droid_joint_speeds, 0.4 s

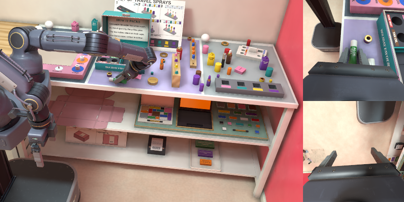R joints -6 6 -23 128 -25 43 1, 310 -310 927, 0 0 -100, 0 100 0, 110. L joints -12 88 -74 61 -146 -96 138, 440 342 798, -70 6 -71, 8 100 0, 32. Torso joints 512. Base. Camera 693 -1064 1749, -4 79 -61, 100 8 5

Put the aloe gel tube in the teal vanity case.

[0.00, 0.00, 0.00, 0.00, 0.00, 0.00, 0.00, 0.00, 0.00, 0.00, 0.00, 0.00, 0.00, 0.00, 0.00, 0.77, 0.000, 0.000, 0.000, 0.000]
